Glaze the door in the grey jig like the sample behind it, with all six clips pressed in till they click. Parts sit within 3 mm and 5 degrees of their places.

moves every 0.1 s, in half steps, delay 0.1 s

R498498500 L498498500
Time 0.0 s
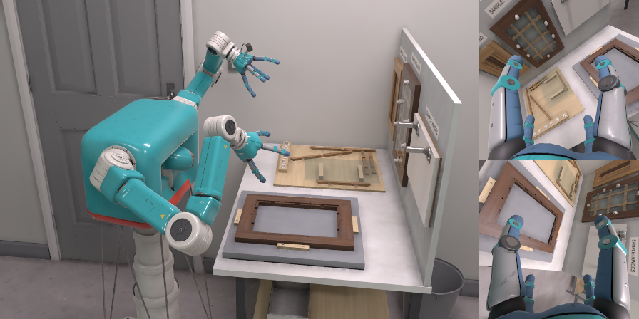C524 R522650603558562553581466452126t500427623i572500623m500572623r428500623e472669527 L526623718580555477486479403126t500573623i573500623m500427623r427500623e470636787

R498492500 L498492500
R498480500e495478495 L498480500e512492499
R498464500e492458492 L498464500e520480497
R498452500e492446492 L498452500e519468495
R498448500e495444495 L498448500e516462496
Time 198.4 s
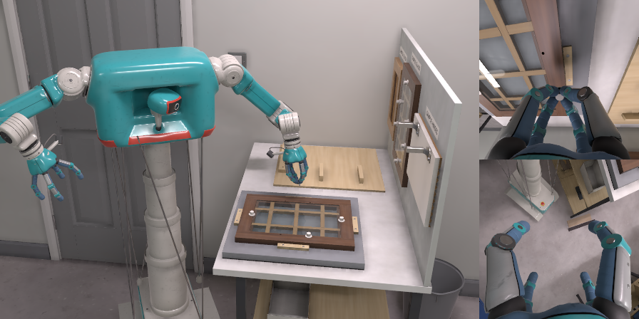C524 R373669591539590518526508404112t500437623i563500623m500562623r437500623e302638631 L554705667518597484452522585008t500511623i510500624m500489624r487500623e544674743

L467498399491496504500t499489494m497517490
L469498398496494507500t499488494m497517490
L469498396500494510500t499488494m497518490
L469500398507494513500t499488494m497518490e510488387
L469502398514494515500i485500492m497518490e525460381
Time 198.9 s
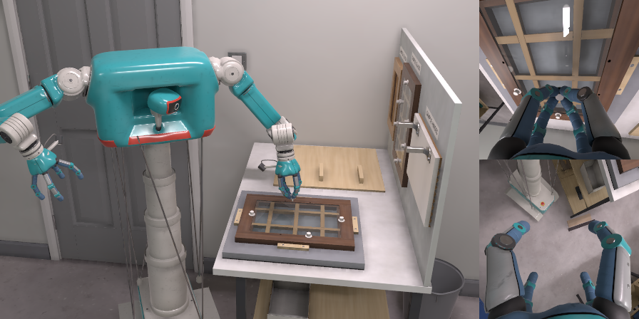C524 R373669591539590518526508404112t500437623i563500623m500562623r437500623e302638631 L545705639512598481446522581008t500511624i510500624m500489624r487500623e544677714

L472504400520494516500t499488493i484500491m497519489e520448376
L473510404520494514500t499486491i482500489m497521487r514500492e493458378
L475520411519496510500t499485491i480500488m497522486r516500492
L479530437512498505500t499485491i479500487m497523485r517500491
L490534465505498503500t499485491m497523485
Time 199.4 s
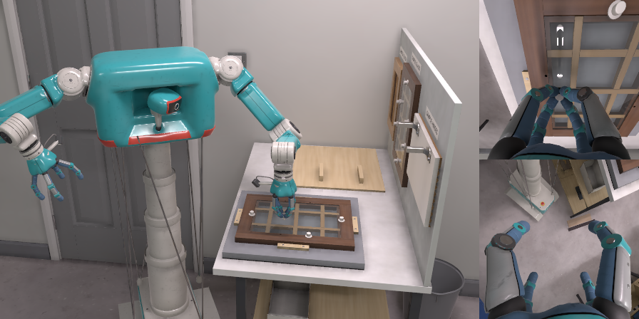C524 R373669591539590518526508404112t500437623i563500623m500562623r437500623e302637631 L538708615501600498441502581008t500510623i509500624m500489624r487500623e543668688

L497526488t499487492i483500489m497521487r514500492
L500514498t499489494i486500492m497518489r512500494
L500506502t499489494m497518489
Lt499489494m497518489
Lt499489493m497518489
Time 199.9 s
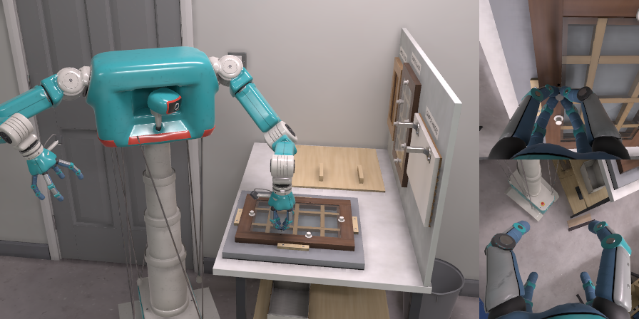C524 R373669591539590518526508404112t500437623i563500623m500562623r437500623e302637631 L536715610500600501440499580008t500510623i509500624m500489624r487500623e539668683

Lt499488493m497518489
Lt499488493i486499492m497518489
Lt499488494m496518489
Lt499488494m496518489
Lt499488494i487499493m496518489
L498498500t499488493m496518489
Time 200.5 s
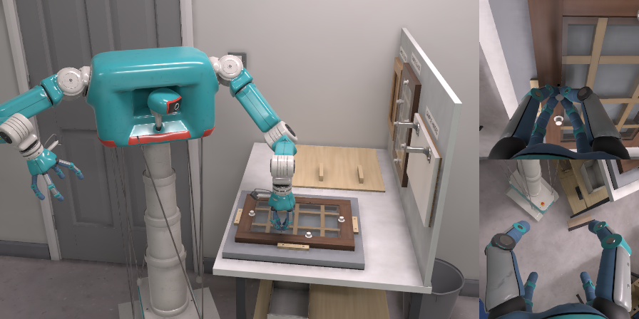C524 R373669591539590518526508404112t500437623i563500623m500562623r437500623e302637631 L536715610500600500440500580008t500511623i510500624m500489624r487500623e539668683

L496502501494500499500t499488493m496518489
L494504501489500498500t499488493m496518489
L497506503493500498500t499488494m496519489
L498504500t499488494m496519489
L498508500t499488493m496519489
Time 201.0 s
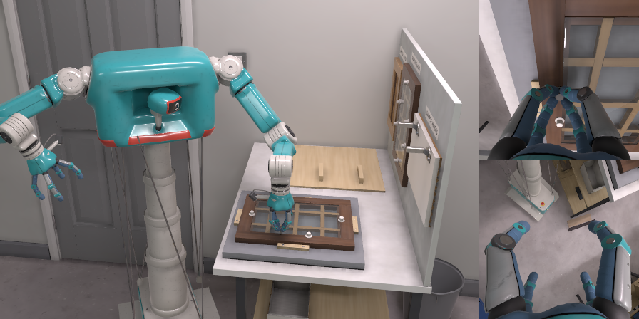C524 R373669591539590518526508404112t500437623i563500623m500562623r437500623e302637631 L535716610501600495440504580008t500511623i510500624m500489624r487500623e539670685

L499510502t499488493m496519489
L499508502t499488493m496519489
L500508502t499488493i487499493m496519489
L500508502t499488493i487499493m496519489
L499510502t499488493i487499493m496519489
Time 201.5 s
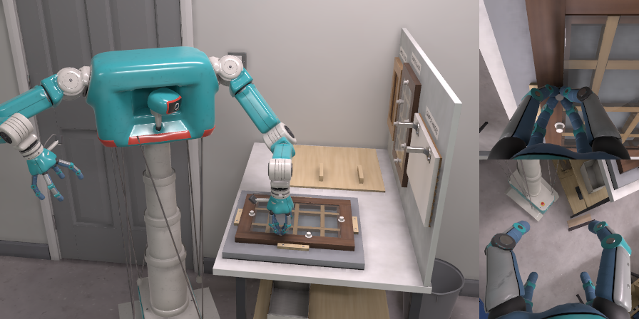C524 R373669591539590518526508404112t500437623i563500623m500562623r437500623e302637631 L535719610501600496440504580008t500510623i510500624m500489624r487500623e539670685

L499510502t499488493i486499492m496520488r513499493
L499516502t499486492i484499491m496521487r515499492
L499520502t499485491i482499490m496523485r517499491
L499524502t500486492i479500487m500522487r519500489
L500528502
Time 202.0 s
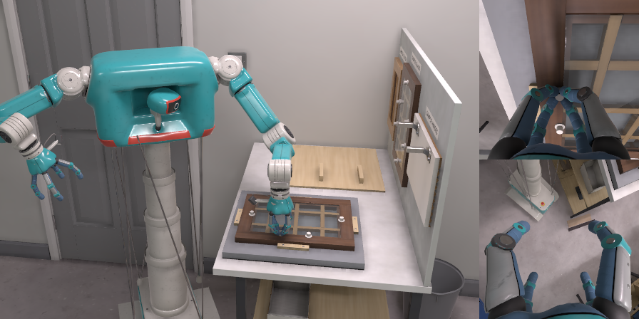C524 R372669592539590518526508404112t500437623i563500623m500562623r437500623e302637631 L535720610501600495440505580008t500510623i509500623m500489623r487500623e538671685

L500532502
L500536502
L502500500
hold
L500502500500500500500
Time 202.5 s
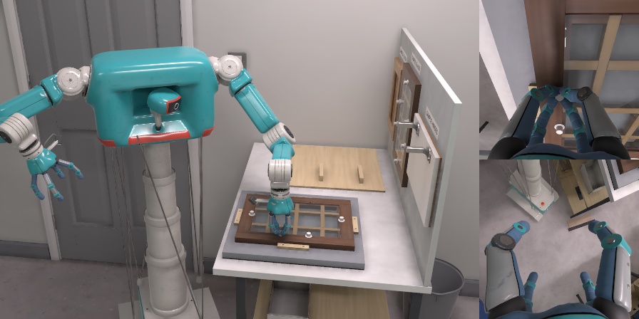C524 R373669591539590518526508404112t500437623i563500623m500562623r437500623e302638631 L535720610501600496440504580008t500511623i509500623m500489624r487500623e538671685

hold
L500502500
hold
L499500502
L499496502
hold
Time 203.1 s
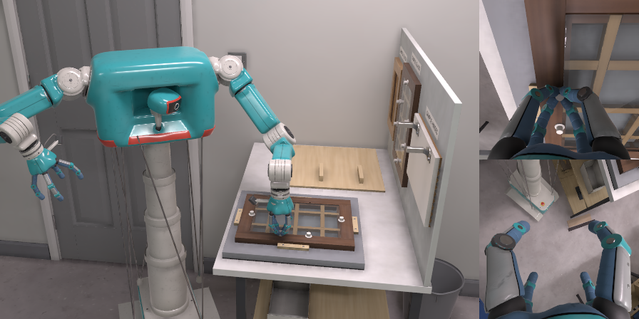C524 R373669591539590518526508404112t500437623i563500623m500562623r437500623e302637631 L535719610501600495440505580008t500510623i509500623m500489624r487500623e538671686

Lt500488493i482500489m500519488r516500491
Lt500490495i485500491m500516491r513500493
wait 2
Lm500517490
Lt500492496i488500493m500513493r510500495
Lt500497499i496500498m500505498r503500499
Lt500501500i501500500m500499500r499500500
Lt500502500i502500500m500498500r498500500
Lt500504500i503500500m500497500r497500500
Lt500504499i504500499m500496499r496500499
Lt500511500i513500500m500488499r488500500
Lt500511500i513500500m500488499r489500500
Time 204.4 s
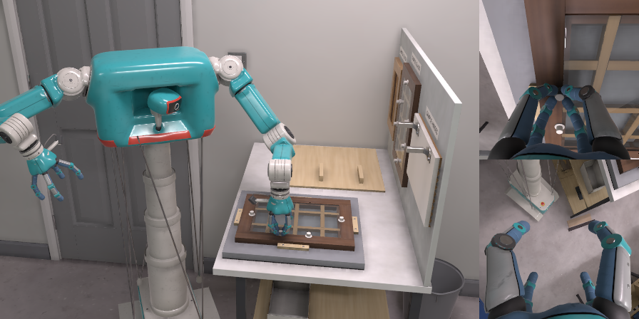C524 R373669591539590518526508404112t500437623i563500623m500562623r437500623e302637631 L535719610501600495440505580017t500515623i513500623m500485624r483500623e538671686

Lt500509500i511500500r493500500
Lm500495500
hold
hold
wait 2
L500494502
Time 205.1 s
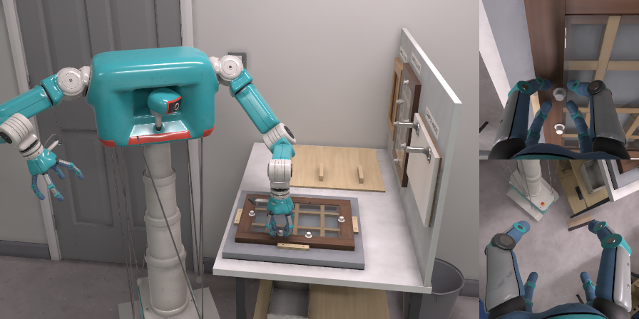C524 R373669591539590518526508404112t500437623i563500623m500562623r437500623e302637631 L535719610501600495440505580038t500526623i526500623m500474623r475500623e538671686

L500472502
L502446510
L511436536493502498500
L520444567488504495500
L526460590483504490500
